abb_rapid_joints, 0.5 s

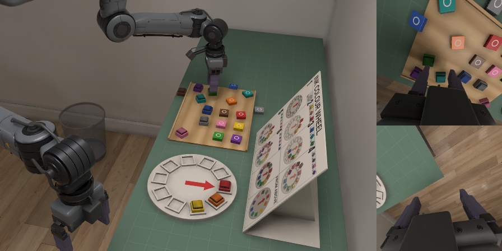R joints -14 -1 3 112 -1 -97 -2, 349 -258 957, 0 0 -100, 0 -100 0, 94. L joints -9 -1 61 89 -53 -80 30, 210 528 867, 0 -1 -100, 62 -78 1, 46. Torso joints 643. Base. Camera 790 -589 1641, -41 68 -61, 85 53 2
T_ROB_R: MoveAbsJ [-14.2,-0.8,2.6,111.7,-0.8,-97.5,-1.9], vmax, fine, tool0;
T_ROB_R: g_MoveTo 94.0;
T_ROB_L: MoveAbsJ [-8.6,-0.6,61.3,88.7,-52.6,-80.4,29.7], vmax, fine, tool0;
T_ROB_L: g_MoveTo 45.8;
Set_torso [643.0];
Set_base [0.0,0.0,0.0];

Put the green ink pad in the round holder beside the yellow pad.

T_ROB_R: MoveAbsJ [-14.2,-0.7,2.5,111.7,-0.8,-97.5,-1.8], vmax, fine, tool0;
T_ROB_L: MoveAbsJ [-9.0,3.0,62.6,84.2,-52.2,-78.1,27.7], vmax, fine, tool0;
Set_base [0.1,-0.1,0.0];
